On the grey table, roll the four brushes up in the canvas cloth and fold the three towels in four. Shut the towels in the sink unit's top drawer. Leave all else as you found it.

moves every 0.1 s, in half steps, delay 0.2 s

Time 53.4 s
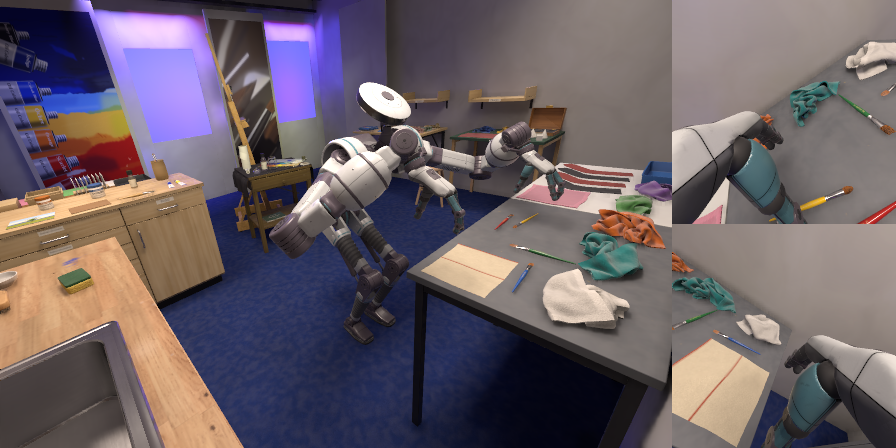C524 R574600461501600501566500425119t521486652i530630654m506630655e459607465 L699617545500600500435500576119t522514652i530370654m506370654e694620664

hold
Ri499500500m500498500
Ri497500500m500476498
Ri494500500m501446482
Ri493500499m502435454
Rm502454449
Rm502481465
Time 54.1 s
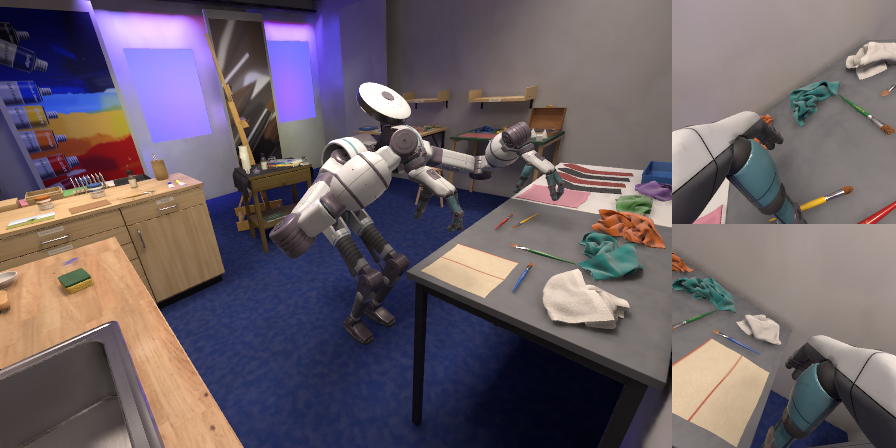C524 R574600461501600501566500425108t521486652i527630653m506600650e460607465 L699617545500600500435500576119t522514652i530370654m506370654e694620664

hold
Rm500499493
Rm500500495
Rm500500496
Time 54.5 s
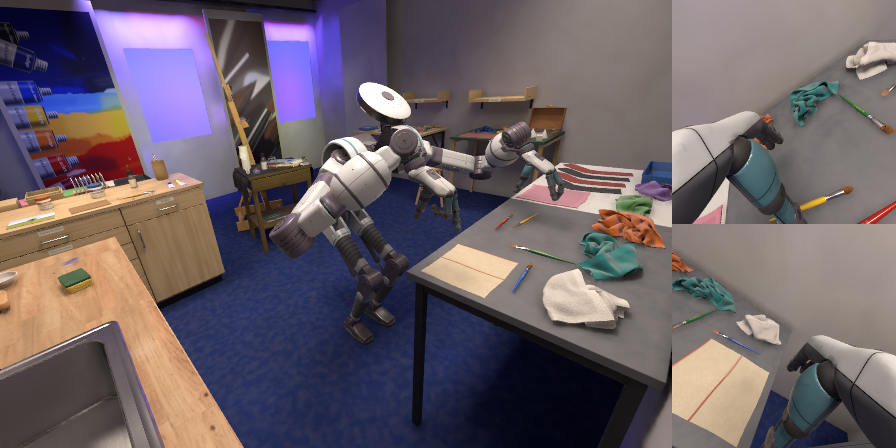C524 R574600461501600501566500425083t521486652i522626654m508554598e459607465 L699617545500600500435500576119t522514652i530370654m506370654e694620664

R504502502502500498500
R508504507506500496500
R513508511510500495500e500504500
R521510518515502491500e502504500
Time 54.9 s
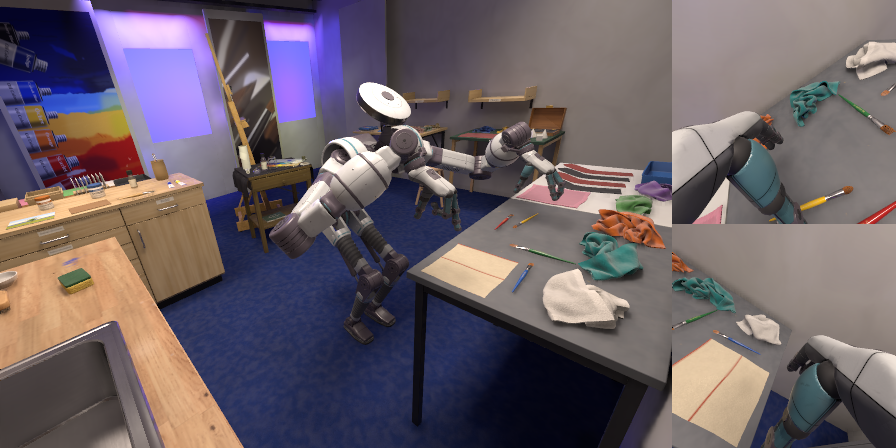C524 R575600461501600502566500424083t521486652i522626654m508554593e460607466 L699617545500600500435500576119t522514652i530370654m506370654e694620664

R526512522519502487500e500508502
R530514528525502486500e498510504
R534516533529504484500e498512504
R537514539535506483500e498514504
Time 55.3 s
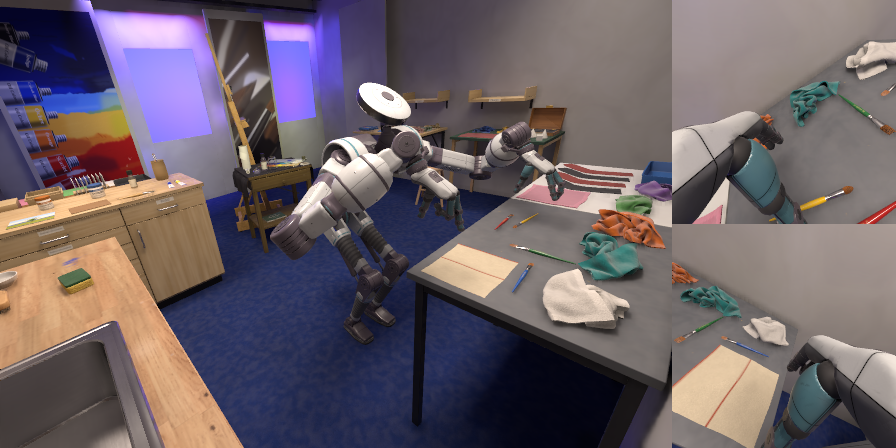C524 R580602465508599513565505424083t521486652i522626654m508554593e460608466 L699617545500600500435500576119t522514652i530370654m506370654e694620664

R541512543541506481500e500516504
R543508547548508479500e498518506
R545504549554510478500e497520508
R544498551558514478500e493522510
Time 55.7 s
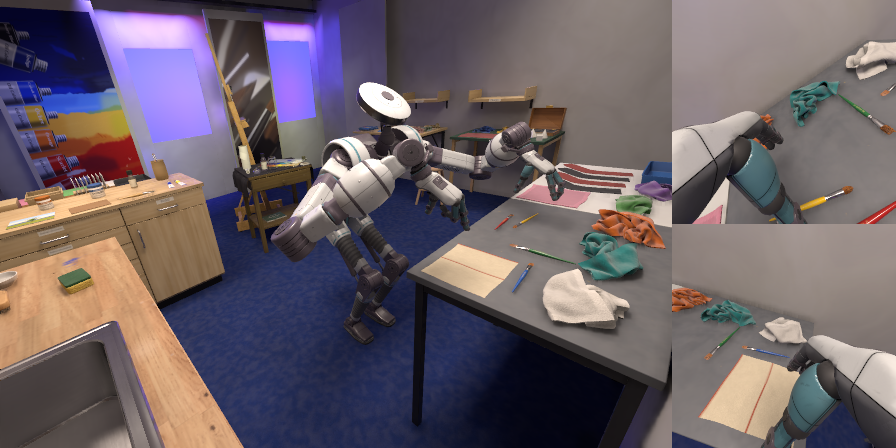C524 R587604473519592534563515424083t521486652i522626654m508554593e460610466 L699617545500600500435500576119t522514652i530370654m506370654e694620664

R544492551566516481500e497522508
R545484547572518481500e497526510
R545476541579522484500e497526510
R544466533585524486500e495526512
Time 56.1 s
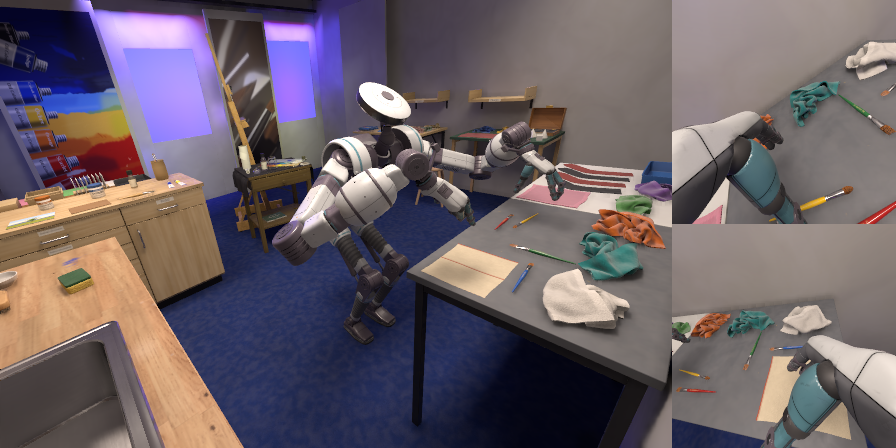C524 R597603485535567565560537429083t521486652i522625654m508554593e460615468 L699617545500600500435500576119t522514652i530370654m506370654e694620664

R542460523591524489500e495528512
R541456509597526491500e495530514
R541454491605528496500e495530514
R538454473610528498500e495530516
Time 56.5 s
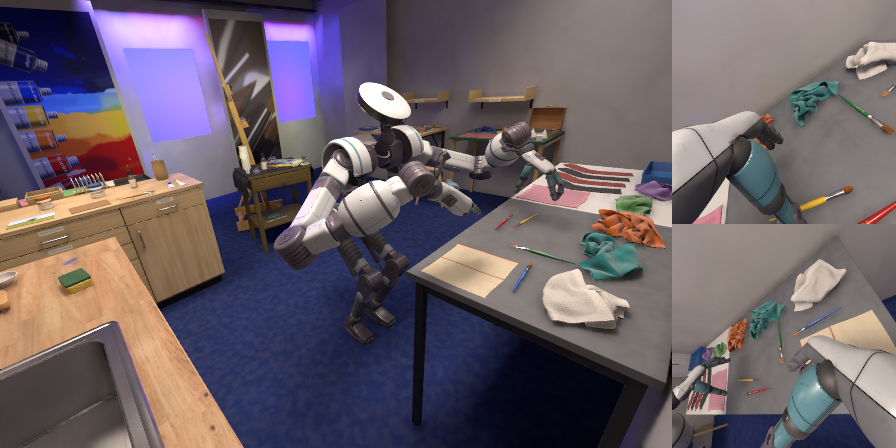C524 R608593494554510584555571456083t521486652i522625654m508554593e460622470 L699617545500600500435500576119t522514652i530370654m506370654e694620664

R538454453614526500500e499532514
R537458436620526503500e503534514
R540462423622524503500e509530511
R542468413622520501500e518526505
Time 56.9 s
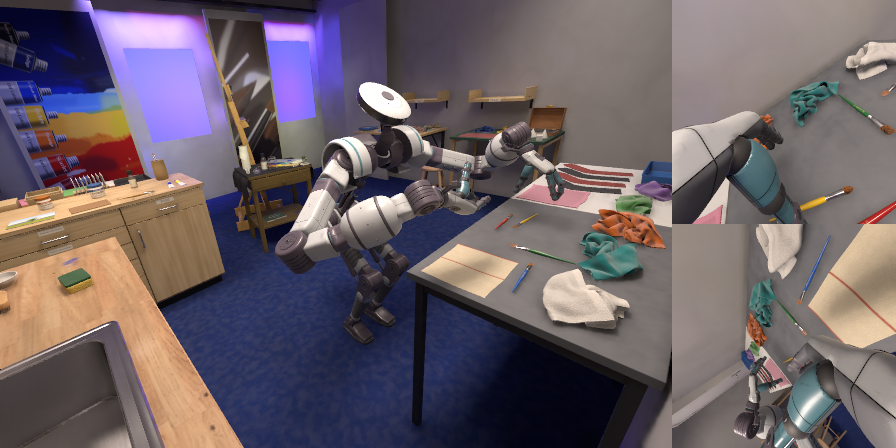C524 R617581485568452555551585511083t521486652i522625654m508554593e460628473 L699617545500600500435500576119t522514652i530370654m506370654e694620664

R547474411618516501500e528524500
R552480416614514500500e538520497
R556482426608512500500e547514491
R561488436604510500500e555508486
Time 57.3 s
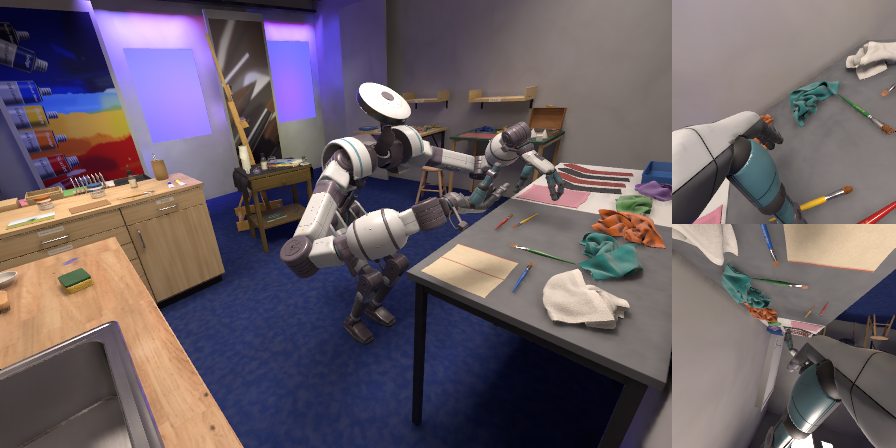C524 R625574467573431500555557561083t521486652i522625654m508554593e464631473 L699617545500600500435500576119t522514652i530370654m506370654e694620664

R566496449598508499500e561502482
R571504459594506501500e568494481
R572516471592506505500e570490481
R572522481590506507500
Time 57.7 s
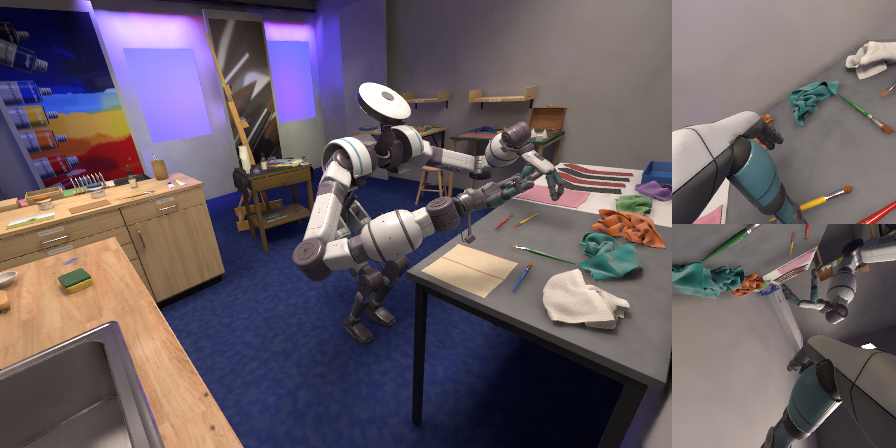C524 R637573451570451448560502580083t521486652i522625654m508554593e475633470 L699617545500600500435500576119t522514652i530370654m506370654e694620664

R571532495585504510500
R568538505581506512500e570476481
R563542515577508514500e568470481
R557546522573510515500e565468483
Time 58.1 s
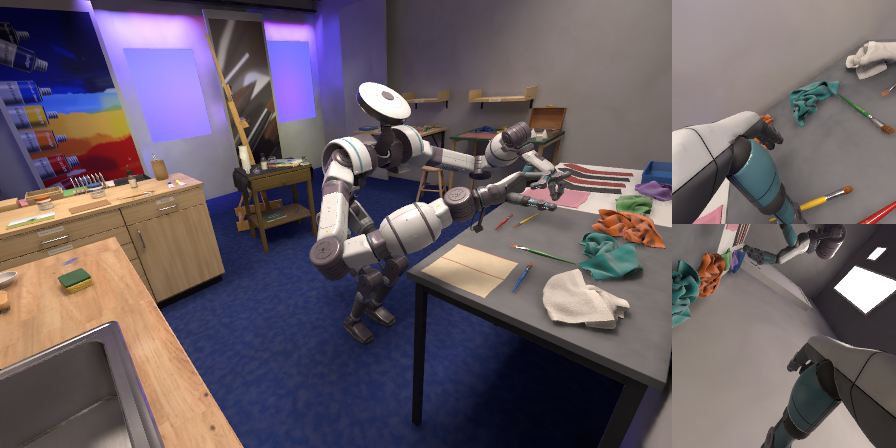C524 R652580446569495428564456564083t521486652i522625654m508554593e490631467 L699617545500600500435500576119t522514652i530370654m506370654e694619664

R546548525569510519500e563470487
R536548525565512521500e559468488
R524548522559516520500e553470490
R513546517555520520500e547474493
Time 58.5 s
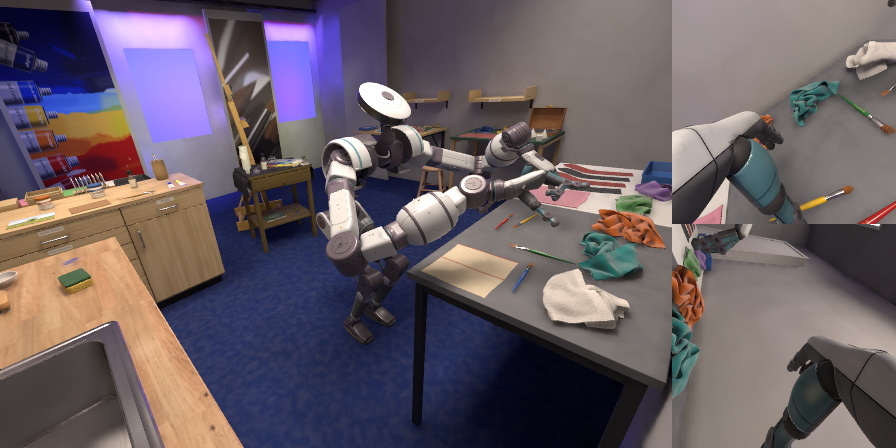C524 R664593451561545434574438526083t521486652i522625654m508554593e507624463 L699617545500600500435500576119t522514652i530370654m506370654e694620664

R501548510551522522500e540480497
R492544501547524521500e534484498
R484546497545524521500e528492500
R476544494541524519500
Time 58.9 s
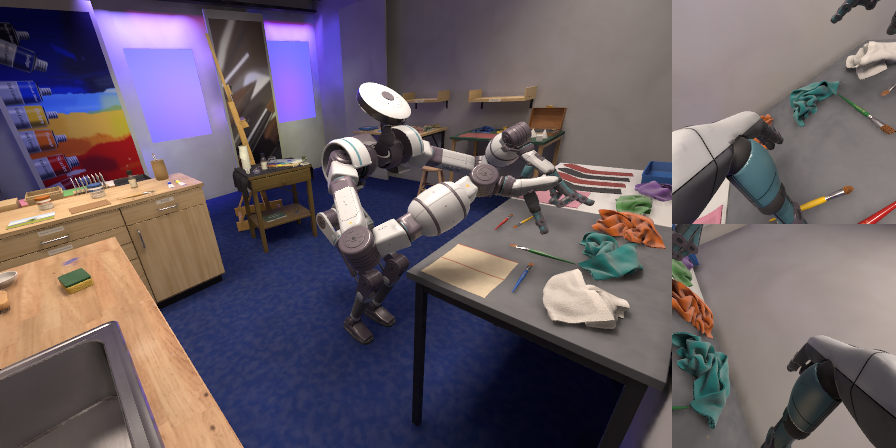C524 R665604454543575450584446491083t521486652i522625654m508554593e515620462 L699617545500600500435500576119t522514652i530370654m506370654e694619664

R471542490537526519500
R469538490535526519500
R467534490533524516500
R467532490529522516500e512508505
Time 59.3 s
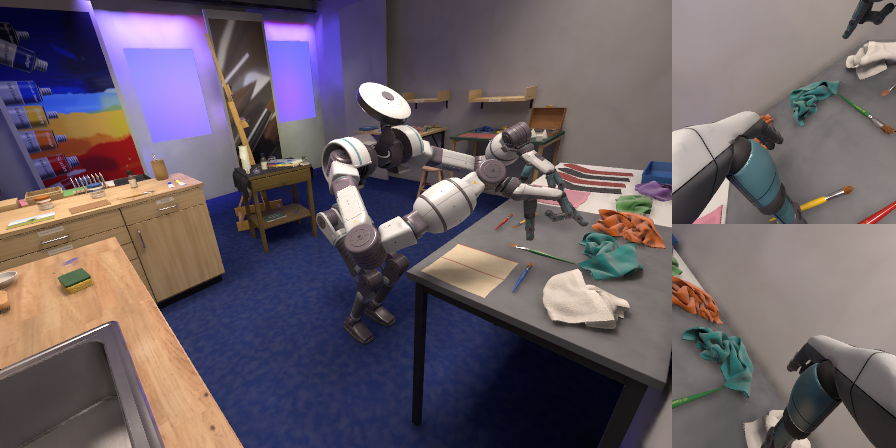C524 R660613454527590466585461465083t521486652i522625654m508554593e518620462 L699617545500600500435500576119t522514652i530370654m506370654e694620664

R467528492525520516500e510510505
R468526494523518514500e510508505
R470522496519516513500e508508505
R474520496517514511500
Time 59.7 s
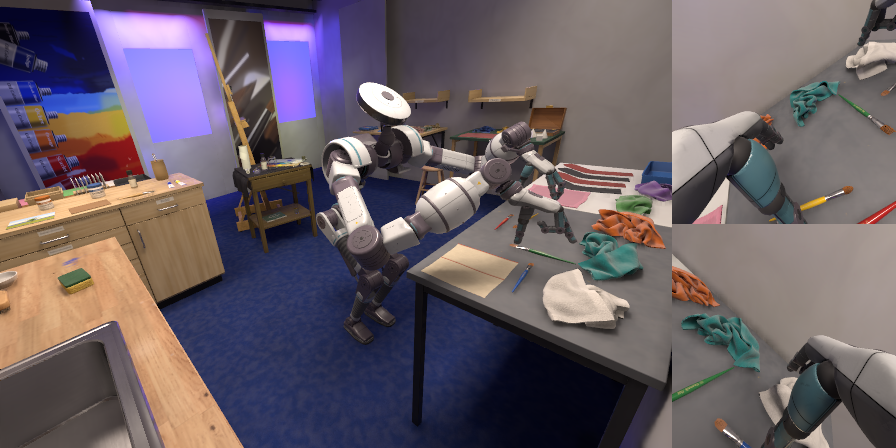C524 R652620453512598483582480445083t521486652i522625654m508554593e520622463 L699617545500600500435500576119t522514652i530370654m506370654e694620664

R480516499515512509500
R484510499511510509500
R488508501508508507500
R490506499506504504500
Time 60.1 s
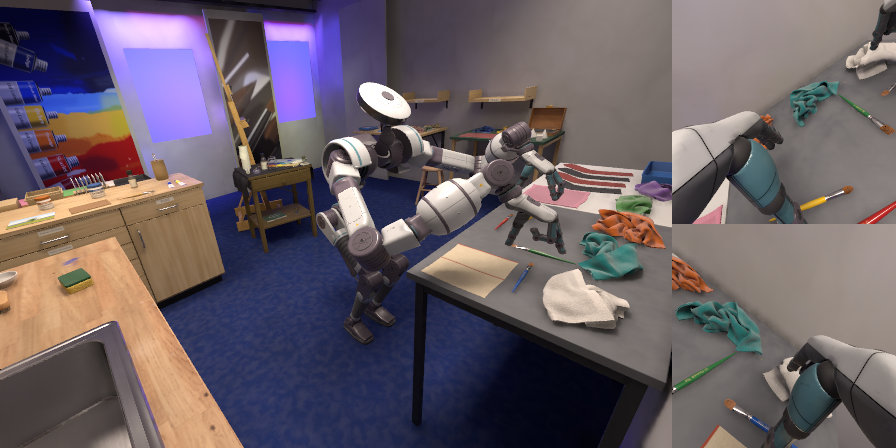C524 R646625453503600497576496435083t521486652i522625654m508554593e521623464 L699617545500600500435500576119t522514652i530370654m506370654e694620664

hold
hold
hold
hold
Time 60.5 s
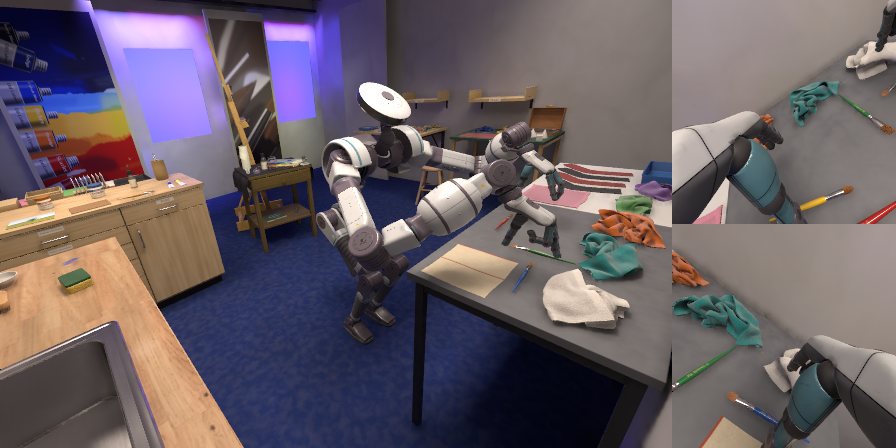C524 R644626453500600500574500433083t521486652i522625654m508554593e521623464 L699617545500600500435500576119t522514652i530370654m506370654e694620664

Li499500500m500503500
Li497500500m500524497
Li494500500m501558479
Li493500499m502566450
Lm502544446
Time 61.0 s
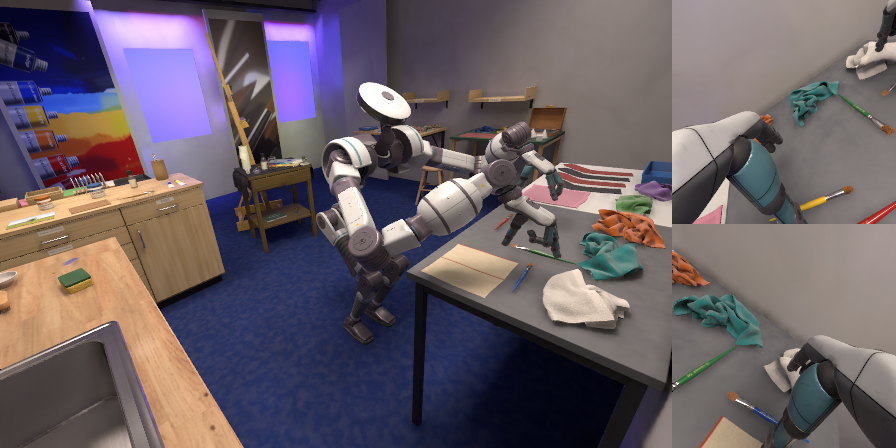C524 R644626453500600500574500433083t521486652i522625654m508554593e521623464 L699617545500600500435500576114t522514652i528370653m506388653e694620664

Lm502516464
hold
Lm500500496
Rt500501500i500499500 Lt500499500i500501500
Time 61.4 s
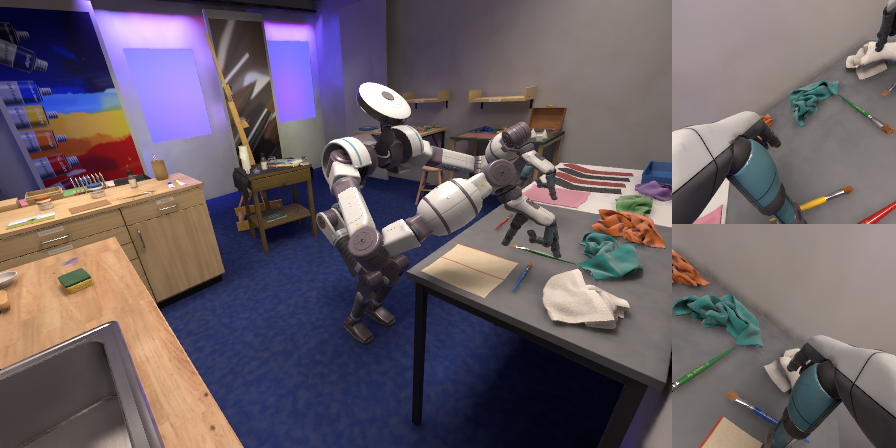C524 R644626453500600500574500433083t521486652i522625654m508554593e521623464 L699617545500600500435500576083t522514652i522374654m508446595e694620664

Rt500504501i500495500 L498500500t500496501i500504500m500500499
R500502500t500507501i500493500 L494502502t500493501i500506500
R500506500t500509501i500494499 L488504503t500491501i500506499
R500508500t500510500i500494498 L483508507500498500500t500490501i500507499
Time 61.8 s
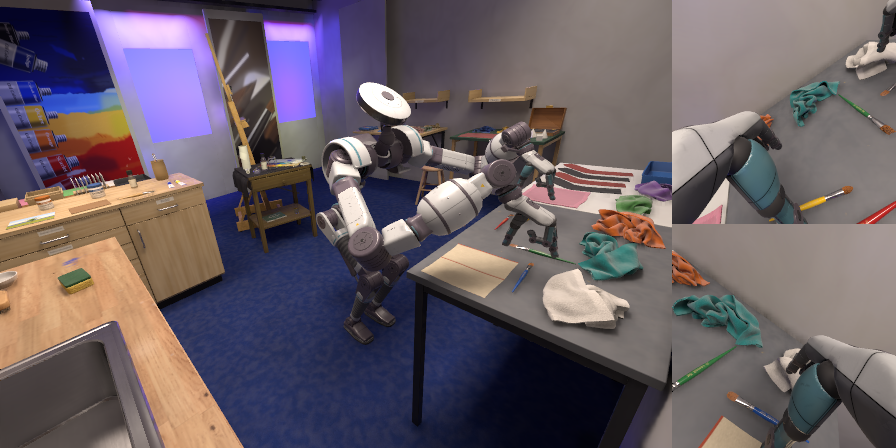C524 R644626453500600500574500433077t522489652i522618656m508554593e521623464 L699617545500600500435500576077t522511652i522381656m508446593e694620664

R500510500500502500500t500510500i500493499 L479510509t499490500i499507499
R498510500t500510500i500492500 L475512508500498500500t499490500i499509500
R500512500t500510500i500491496 L473512508500498500500t500490500i500510496
R500512500t500509498i500490490 L473516508t500491498i501510490
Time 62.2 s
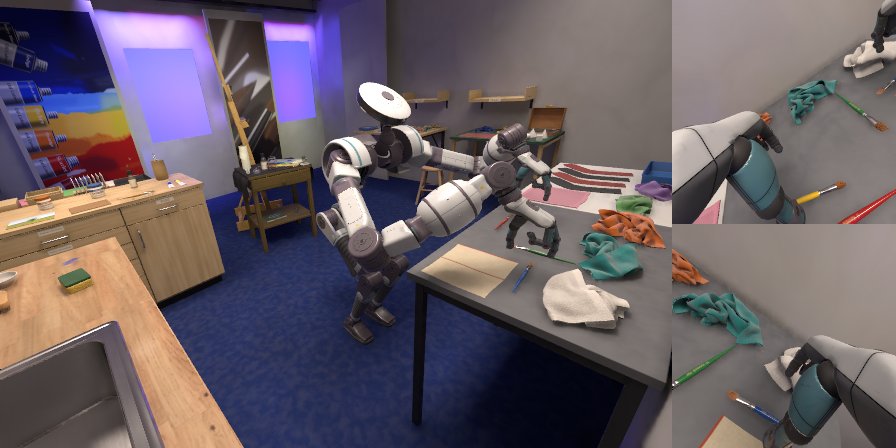C524 R644628453500600500573500432057t522503653i522608655m508554593e520624464 L695619547500600500434500575057t521496653i521392655m509446593e693620666

R500512500t501510492i502490485 L473516508500498500500t501490492i502509485
R500512500t502511484i503491485 L475518508t502490486i503508485
R500512500t502510483i502492491 L475518508500498502500t502490483i502509491
R500512500t501507489i501491497 L477520508t502493488i502509497
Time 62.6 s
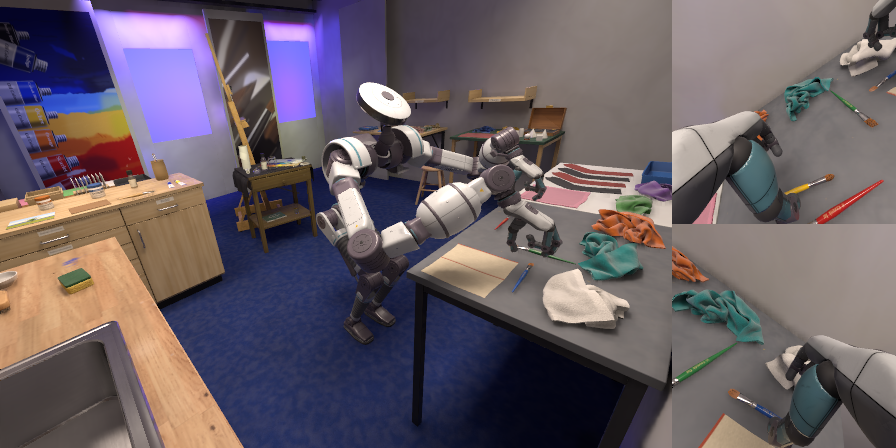C524 R644630453500600500573500432035t523518645i524593639m508554593e520626465 L689622548501600500433501574036t523482646i524406639m509446593e692622667

R500512498t500508495i500494499 L479520509500498500500t501492494
R500512498t500509499i501495500 L479522509502498500500t500491498i501505500
R498512500t500502501i500499499 L479522509502498500500i500501500
R498512500t500501500i501494498m500500498 L479522509500498500500t500499500i501506498m500500498
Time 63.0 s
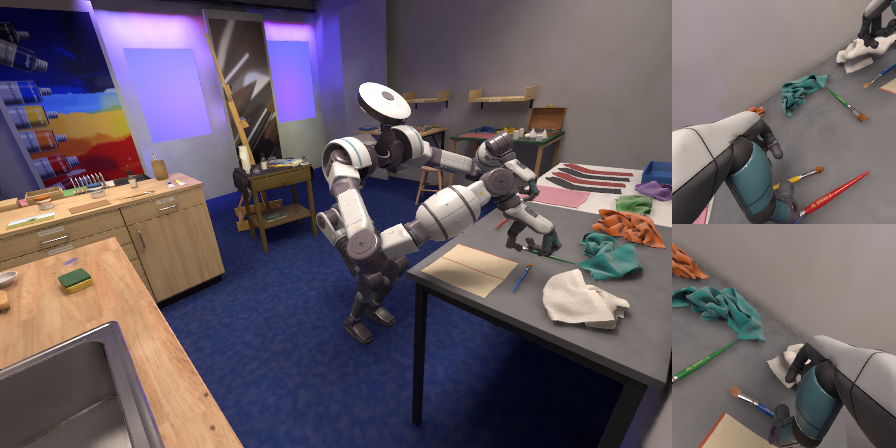C524 R644633453500600500573500432020t524529634i525584635m508554593e519627465 L685626550500600500432500573021t524472634i526415636m509446593e691624670

R500512500t500499499i500499500m500501500 L481524509t500502500i500502500m500500501
R500512500t500503499i500500501m500500501 L483526509500498500500t500499500m500500501
R500512500t500504498i500498500m500500501 L485528507t500497499i500502500m500500501
R500512500t501510497i502490497m500500497 L485528507500498502500t501490496i501508496m500500496
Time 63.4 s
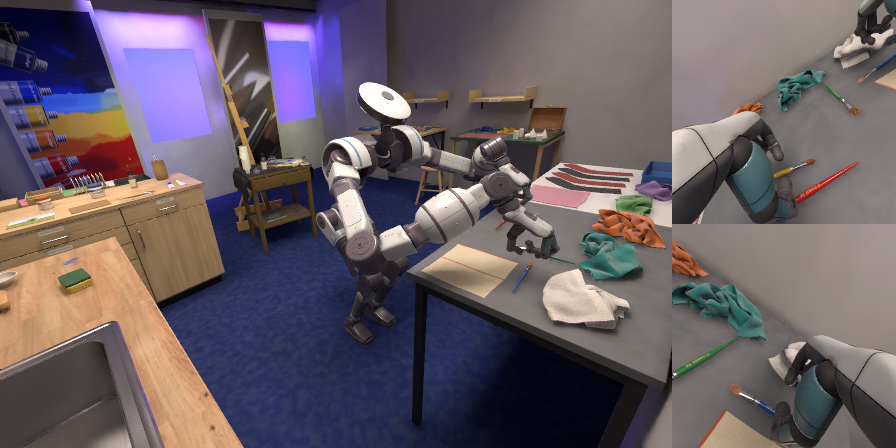C524 R644635453500600500573500432018t524530634i526582634m508555592e518628466 L681631552500600500431500572017t524470634i526419635m509446593e690625671

R500510500t500501500i500501500m501500500 L488526505t500498500i500499500m500499500
R500508500t500499501m500500501 L490522505m500500501
R500506500 L494518504
R500506500 L496512504
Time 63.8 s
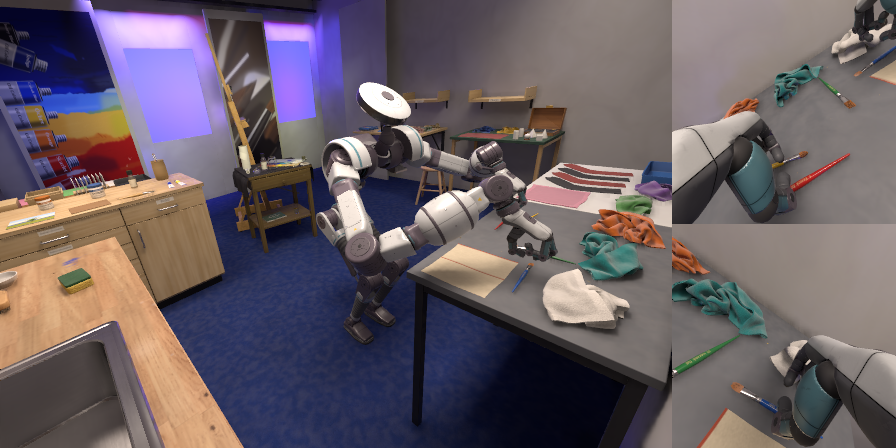C524 R644638453500600500573500432012t524535632i526581634m509554592e518629466 L678637553500600500430500572012t524465633i526420635m509445592e688627675

L498508502
hold
hold
R498504500 L500504500
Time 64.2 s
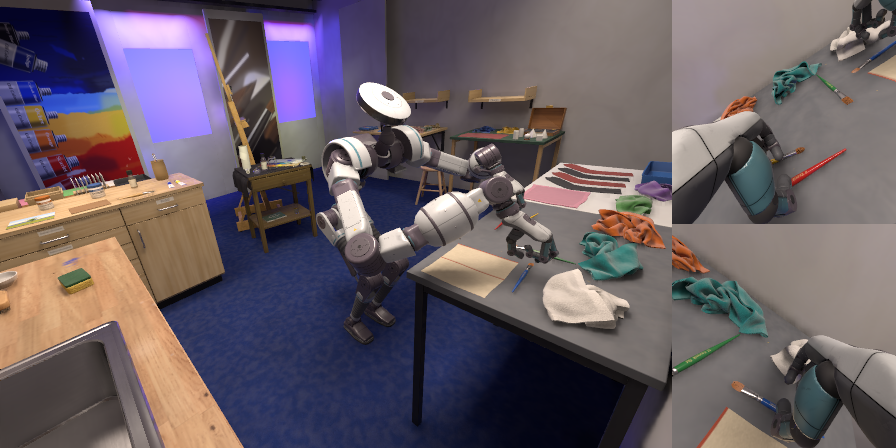C524 R644638453500600500573500432014t524534633i526583635m508554593e518630466 L677638554500600500430500571014t524466633i526418635m509446593e688627676

R498508502 L500508500
R496516504 L500514500
R496520504 L502520502
R496528504 L502528502
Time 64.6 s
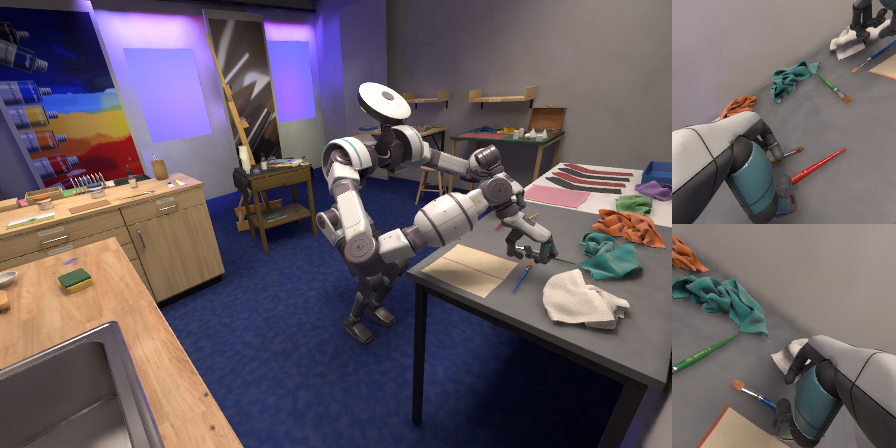C524 R643639453500600500573500432014t524534633i526583635m508554593e517630466 L677640553500600500430500572014t524466633i526418635m509446593e688628676

R496530504500498500500 L502532502
R496532502 L502532500e493504512
R498532500 L500532500e495502512
R500532500 L500528500e493506510
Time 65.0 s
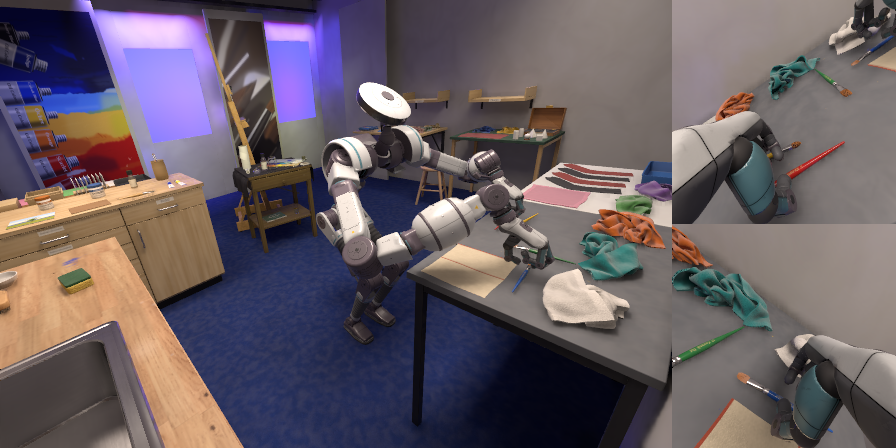C524 R642645454500600500574500433014t524534633i526583635m508554593e515633467 L678645554499600500430500572014t524466633i526418635m509446593e686629679

R500526500 L500524500e495504508
R500516500 L500518500
R500512502 L500512500
R500506500 L500506500
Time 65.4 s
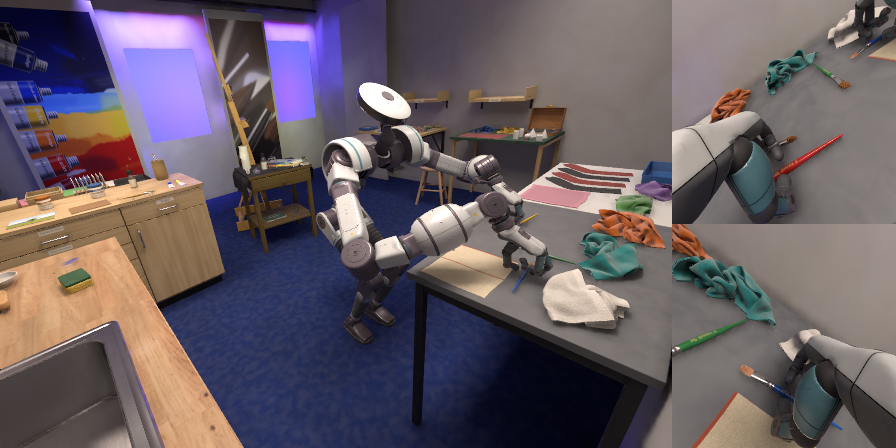C524 R642651454500600500574500433014t524534633i526583635m508554593e513636469 L678651554500600500430500572014t524466633i526418635m509446593e685630681

R500504500
hold
hold
R500502500 L500502500
R500504500 L500504500
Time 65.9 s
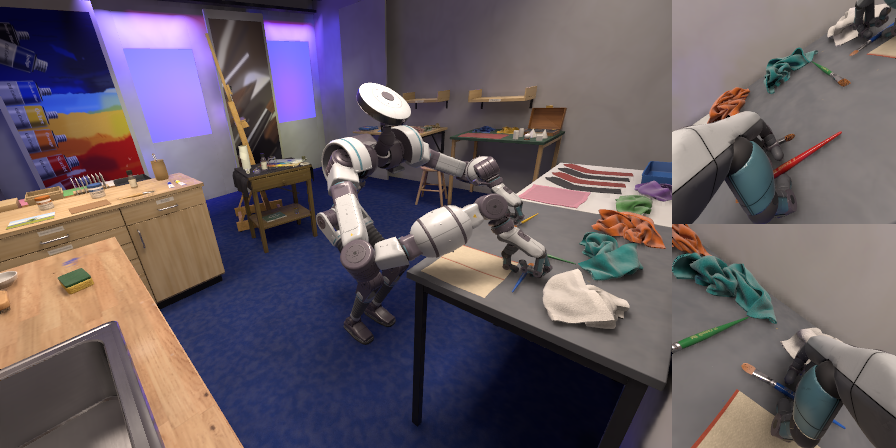C524 R642652454500600500574500433014t524534633i526583635m508554593e513637469 L678652554500600500430500572014t524466633i526418635m509446593e685630681

R500504500
hold
hold
R500502500 Li499499501
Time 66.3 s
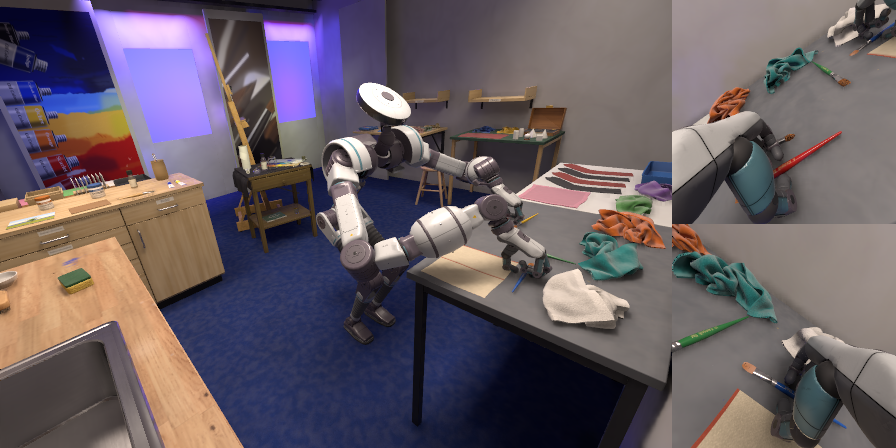C524 R642653454500600500574500433014t524534633i526583635m508554593e513637469 L678652554500600500430500572013t524466633i526418635m509446593e685630681

R500504500
R500504500
Ri500500501
L500504500
Li499498501
Rt500501501i500499501 Lt500498500i500501501
Rt500505500i500495500 Lt500495500i501504501
L500504500502498500500i501505500
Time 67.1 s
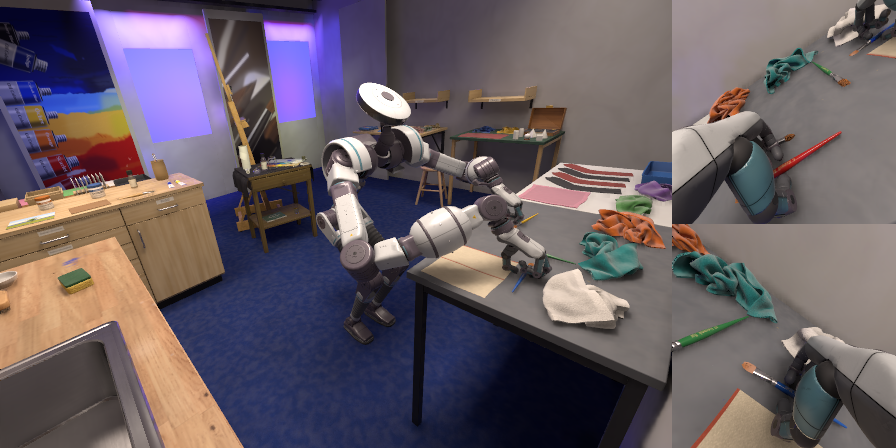C524 R642653454500600500574500433014t524534633i526582635m508554593e513637469 L678652554500600499430500572014t524466633i526418635m509446593e685630681

Ri501495500 Li501505500
Ri501496500 Li500505500
Rt500501500i501496500 Lt500499500i500505501
Rt500501500i500496500 Lt500498500i500504501
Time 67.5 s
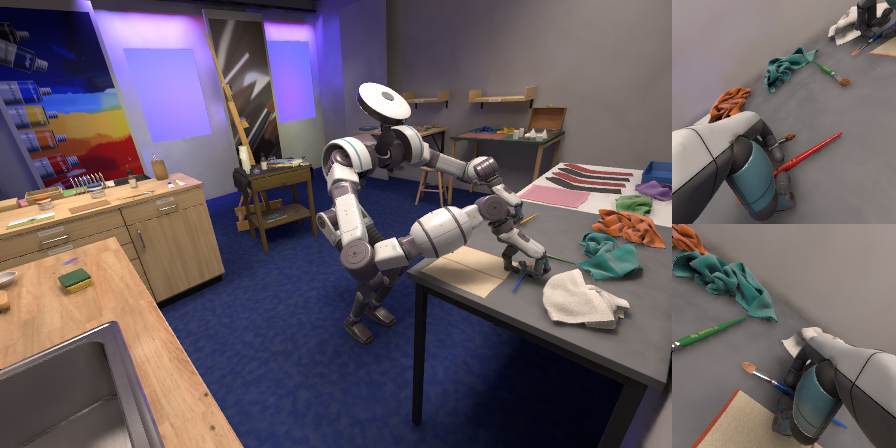C524 R642653454500600500574500433007t524538633i527577635m508554593e513637469 L678652554500600500429500571006t524461633i527423635m509446593e685630681

Rt500503501i500496501 Lt500497500i501505500
Rt500504501i500496501 Lt500496500i501505500
Rt500504500i501496501 Lt500496500i501505500
Rt500504499i501495500 Lt500500499i500501500
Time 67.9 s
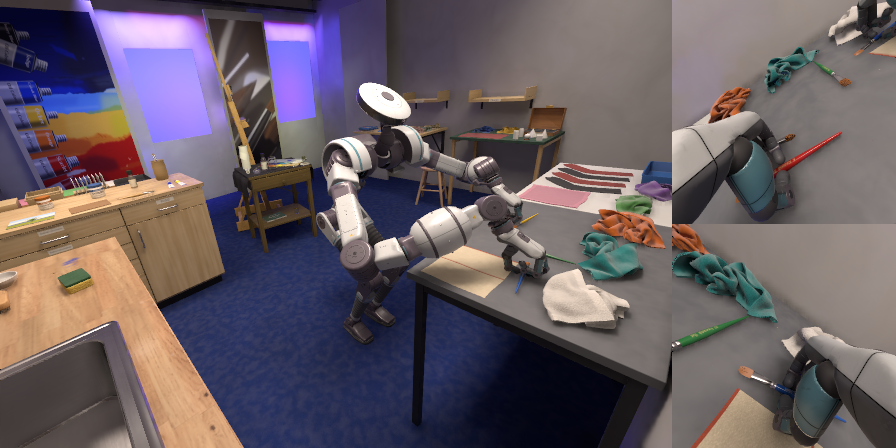C524 R642653454500600500574500433003t524541633i527573635m508554593e513637469 L678652554500600500429500571001t524459634i527428635m509446593e685630681

Rt500500499i500499500 Lt500498498i500502499m500500497
Rt500501499i500498499m500500499 Li500502498m500501496
Rt500503498i500498498m500499496 Lt500496499i500503499m500500496
Lm500500496
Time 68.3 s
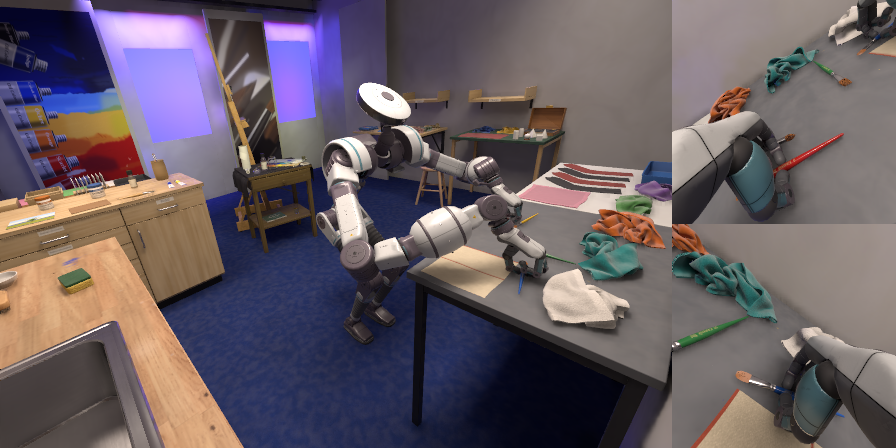C524 R642653454500600500574500433000t524542633i527570635m508554593e513637469 L678652554500600500429500571000t524458633i527429635m509446591e685630681

Ri500497499m500500496 Lt501496499m500500496
Rm500500496 Lm500500496
Rm500500496 Lm500500496
Rm500500496
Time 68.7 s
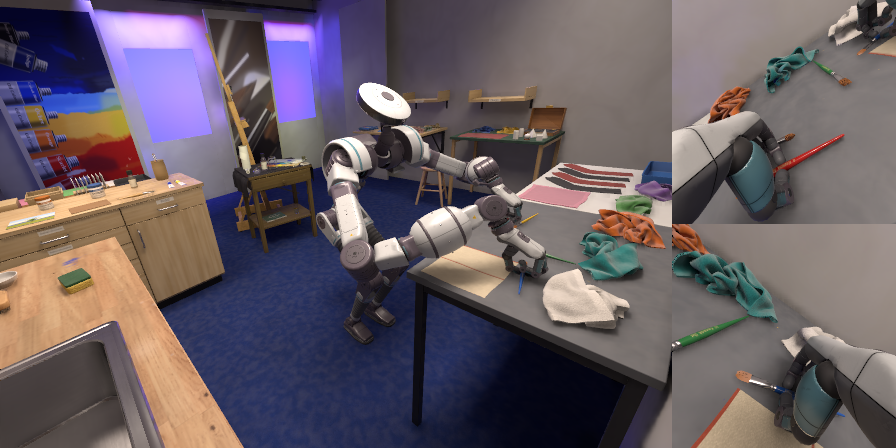C524 R642653454500600500574500433000t524543633i527570634m509554589e513637469 L678652554500600500429500571000t524458633i527429635m509446586e685630681

Rm500500496 Lm500499497
R500500500 L500500500
R500498500m500501498 L500498500
R500494500 L500494500
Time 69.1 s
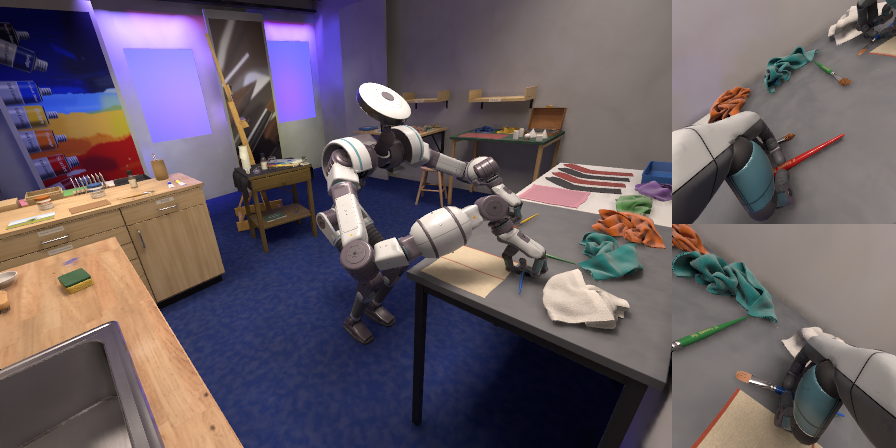C524 R642653454500600500574500433000t524543633i527570635m509554583e513637469 L678652554500600500429500571000t524458633i527429635m509445582e685630681

R500488500 L500490500
R500484500 L500486500
R500484500 L500484500
R500484500 L500482500
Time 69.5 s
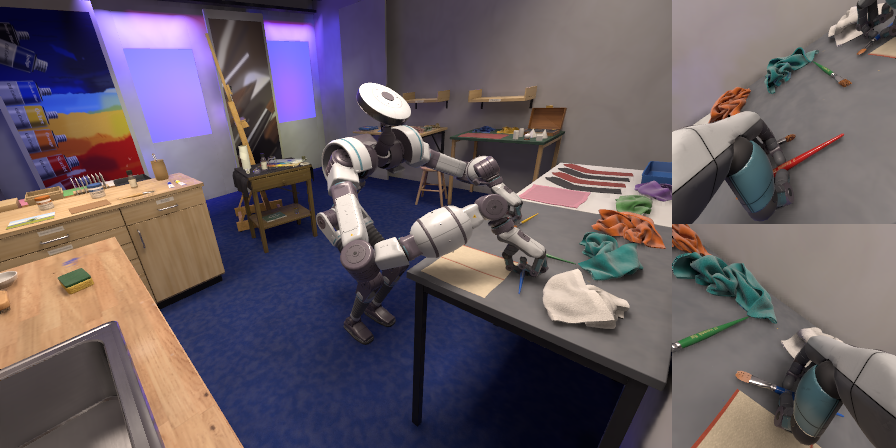C524 R642651454500600500574500433000t524543633i527570635m509555581e513636469 L678651554500600500430500571000t524458633i527429635m509445581e685630680

R500482500 L500482500
R500482500 L500482500
R500482500e502486494 L500484500
R500482500 L500484500
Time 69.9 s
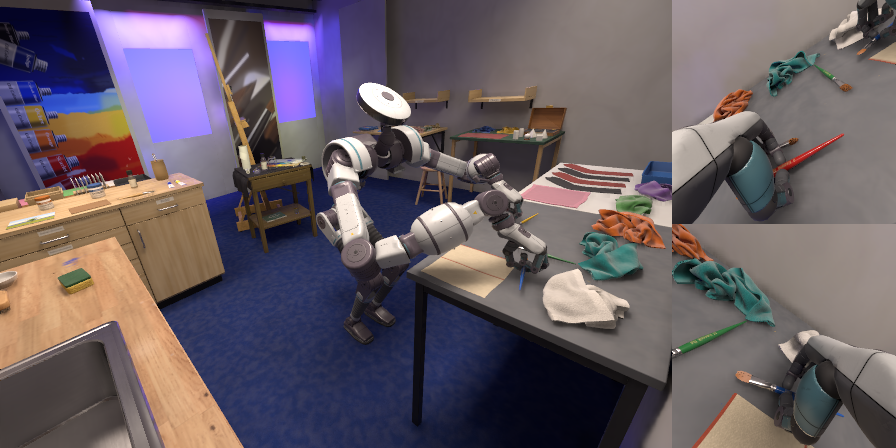C524 R642648454500600500574500433000t524543633i527570635m509555581e514635468 L678647554500600500429500571000t524458633i527429635m509445581e686629679

R500482500 L500484500
R500486500 L500484500
R500488500 L500486500
R500490500 L500490500
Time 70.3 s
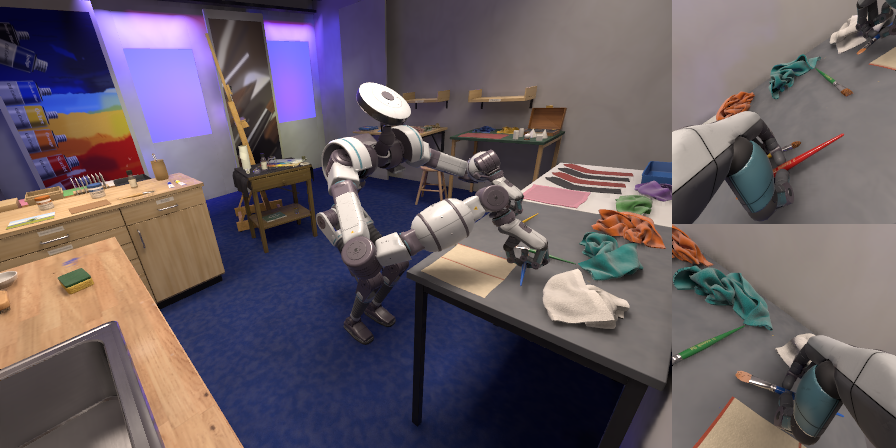C524 R642645454500600500574500433000t524543633i527570635m509555581e515633467 L678644554500600500429500571000t524458633i527429635m509445581e687628678

R500494500 L500494500
R500496500
hold
hold
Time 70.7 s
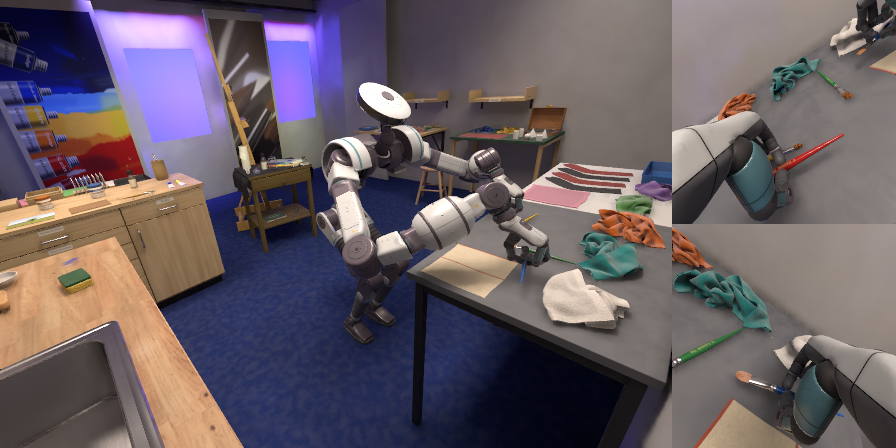C524 R642643454500600500574500433000t524543633i527570635m509555581e515632467 L678642554500600500430500571000t524458633i527429635m509445581e687628677

hold
R496498504500502500500
R487498509
R479496517500504500500
R470496524500506500500
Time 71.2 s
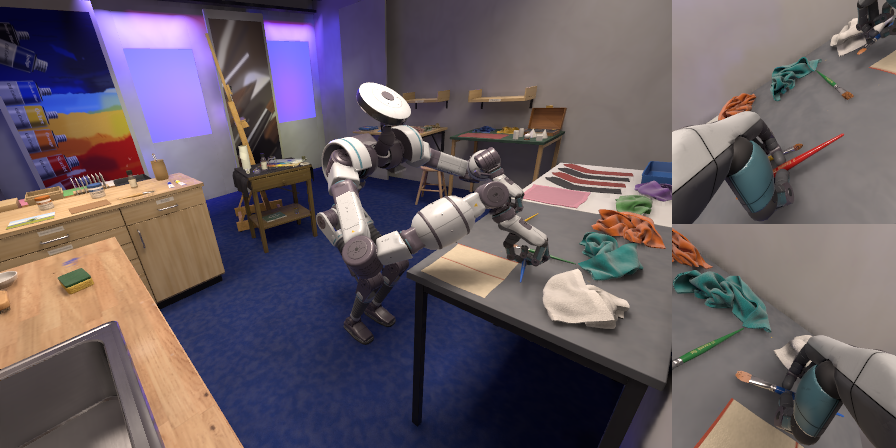C524 R641642455500600500573500432000t524543633i527570635m509555581e514632467 L678642554500600500430500571000t524458633i527429635m509445581e687628677

R462496531500508500500
R455498535500510502500
R451496535500512502500e470502498
R453498535502510502500e470500498
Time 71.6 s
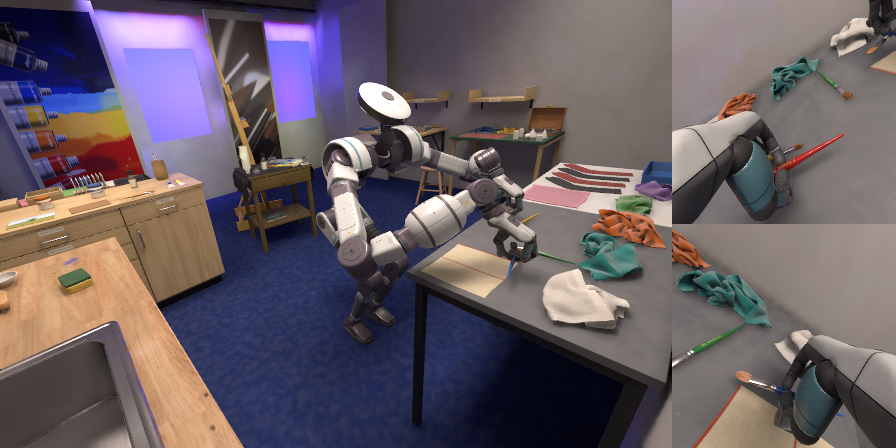C524 R634641461501600499569499428000t524543633i527570635m509555581e509634467 L678642554500600500430500571000t524458633i527429635m509445581e687628677

R453500537502510502500
R451500537502510500500
R451498537500510500500
R451500535500510502500
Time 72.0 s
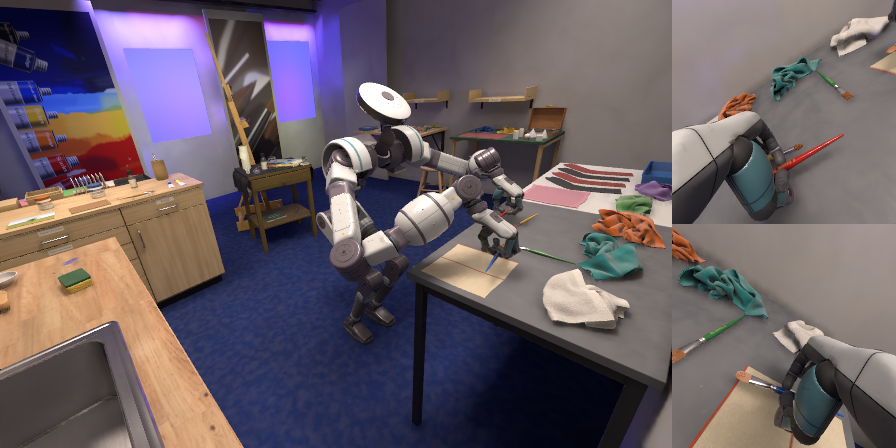C524 R625641467500600500564500423000t524543633i527570635m509555581e504634467 L678642554500600500430500571000t524458633i527429635m509445581e687628677

R454500533502510502500
R454502533502510502500t501503500e474502502
R452506533502508502500e470502502
R452512533500508502500e468504506
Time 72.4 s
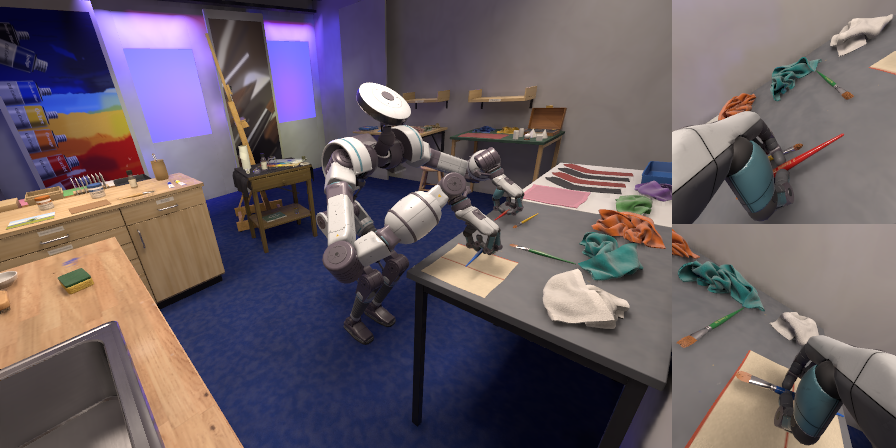C524 R614641475501600500558499418000t524543633i527570635m509555581e497637469 L678642554500600500430500571000t524458633i527429635m509445581e687628677

R456518531500508502500e467510508
R460526529500508502500
R472534520
R487536513
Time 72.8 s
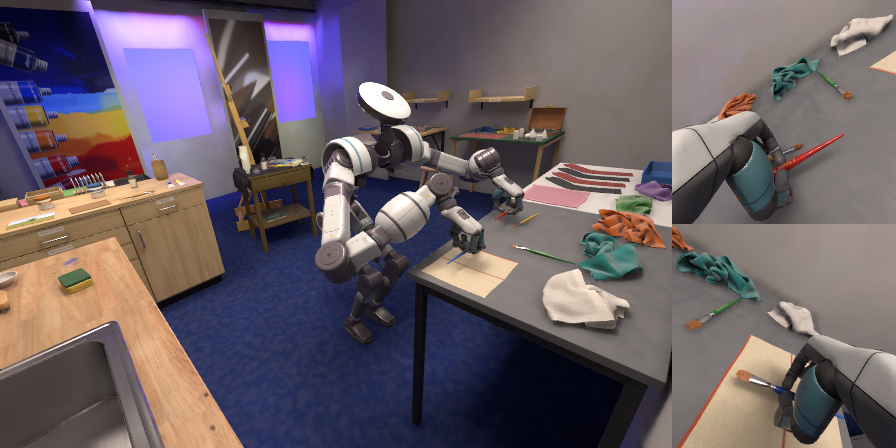C524 R605644481500600499554499416000t524543634i527570635m509555581e491637470 L678642554500600500429500571000t524458633i527429635m509445581e687628677

R496530504502500500500
R498522502
R500512500
hold
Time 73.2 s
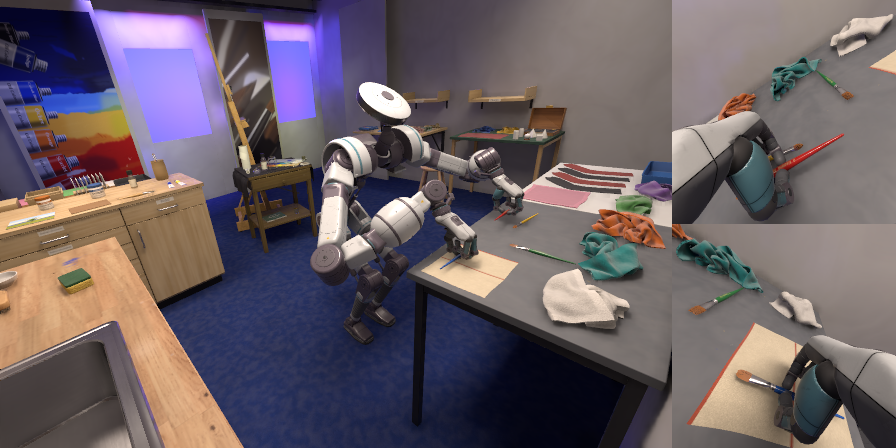C524 R602651483500600500552500415000t525543634i527570635m509555581e486641472 L678642554500600500430500571000t524458633i527429635m509445581e687628677

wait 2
Rt500502499i500498499
Rt501500500i500499500
Rt500499500i500501500
Rt500499500
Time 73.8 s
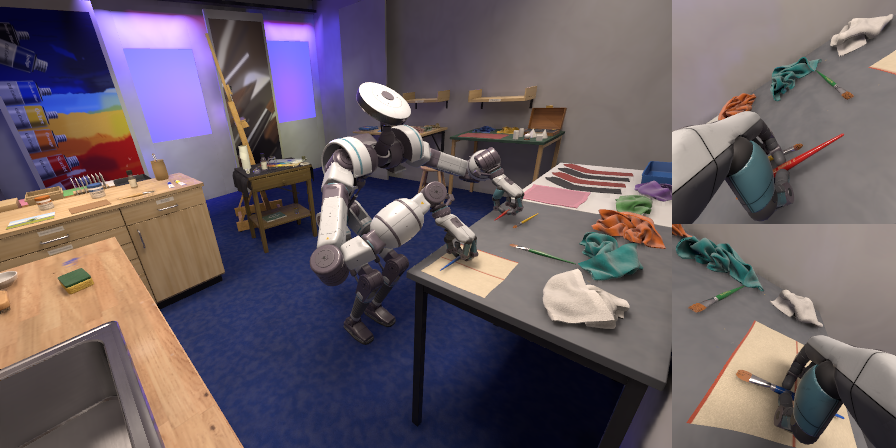C524 R602652483500600500553500415000t525543634i527570635m509555581e486641473 L678642554500600500430500571000t524458633i527429635m509445581e687628677

Rt500499500i500502500
Rt499496500i499505500m500499504
Rt500493500i499508500m500500507
Rt500493500i499509500m500500508
